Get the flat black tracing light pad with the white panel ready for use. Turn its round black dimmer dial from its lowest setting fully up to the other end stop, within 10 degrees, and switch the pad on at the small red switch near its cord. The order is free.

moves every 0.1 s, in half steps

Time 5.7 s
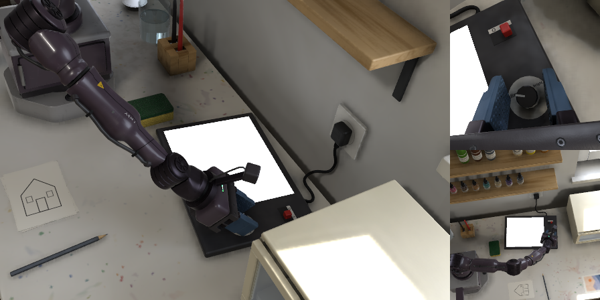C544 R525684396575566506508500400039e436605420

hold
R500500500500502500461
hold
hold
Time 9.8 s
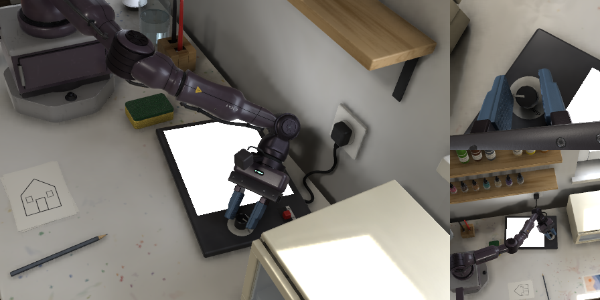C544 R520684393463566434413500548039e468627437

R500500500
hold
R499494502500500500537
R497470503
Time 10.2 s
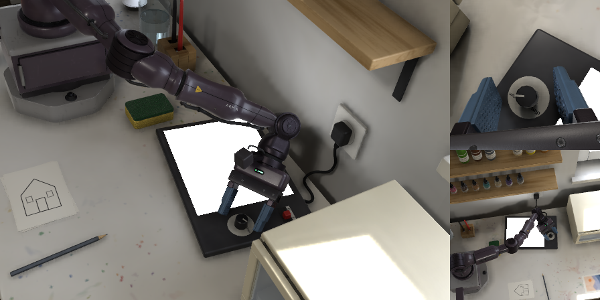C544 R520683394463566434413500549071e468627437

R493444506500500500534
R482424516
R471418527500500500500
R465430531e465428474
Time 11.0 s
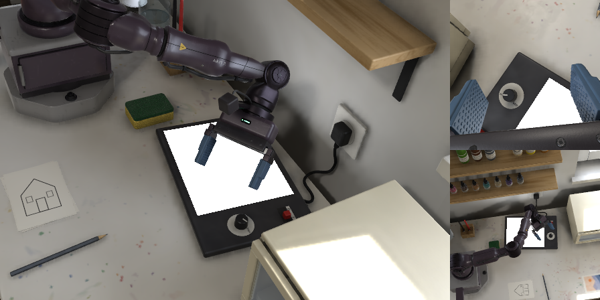C544 R512661401464566434412500548094e458606429

hold
hold
hold
hold
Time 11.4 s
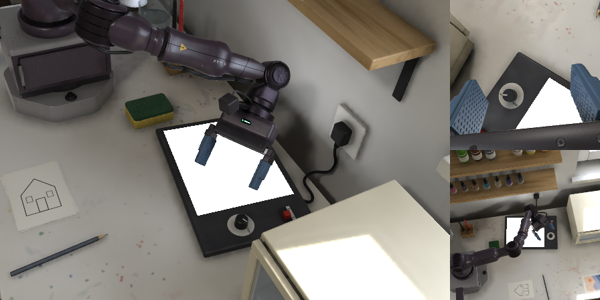C544 R512661401463566434412500548094e459606429

hold
hold
hold
hold
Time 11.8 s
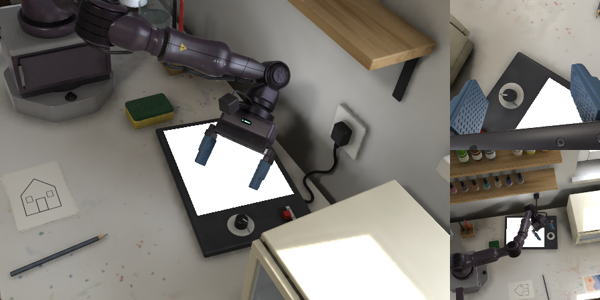C544 R512661401463566434412500548094e459606429

done
